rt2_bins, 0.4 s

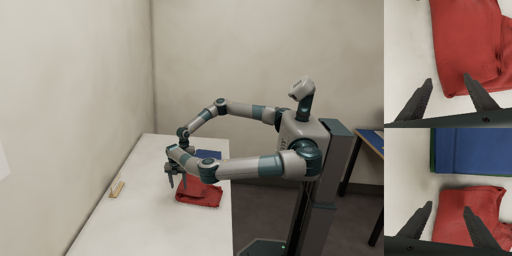R 658 -218 869, -10 12 -99, -99 9 11, 69. L 680 -32 871, -12 -8 -99, -99 8 11, 69. Base. Camera 494 1250 1869, 8 -90 -42, -99 -10 3

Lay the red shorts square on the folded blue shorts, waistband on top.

0 128 128 108 129 130 130 117 128 128 108 128 130 127 117 128 128 128
